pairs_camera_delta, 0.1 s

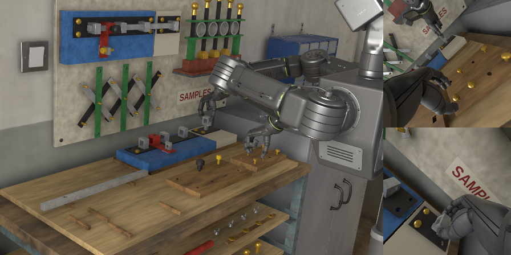R 59 -38 1914, -8 95 30, -75 -25 61, 26, tips 13 19 105, 20 57 105, 5 57 106, -8 36 47, -19 35 43. L 218 84 1675, -12 94 32, 76 29 -59, 38, tips 12 -14 105, 20 -65 105, 5 -64 105, -8 -33 55, -18 -32 50. Base. Camera 636, 9 -95 -30

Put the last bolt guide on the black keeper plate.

R: position x=-1 y=+15 z=+5 rotation rx=+0.0 ry=+0.1 rz=+0.0 grip=-15 thumb thumb_x=+1 thumb_y=+12 thumb_z=-3 index index_x=+0 index_y=-6 index_z=-1 middle middle_x=+0 middle_y=-5 middle_z=-2 ring ring_x=+0 ring_y=-1 ring_z=+0 little little_x=+0 little_y=+0 little_z=+0 | L: position x=+0 y=+0 z=+0 grip=+1 thumb thumb_x=+0 thumb_y=+0 thumb_z=+0 index index_x=+0 index_y=+0 index_z=+0 middle middle_x=+0 middle_y=+0 middle_z=+0 ring ring_x=+0 ring_y=+0 ring_z=-1 little little_x=+1 little_y=+0 little_z=+0 | base forward=+0 left=+0 turn_left=+0.0
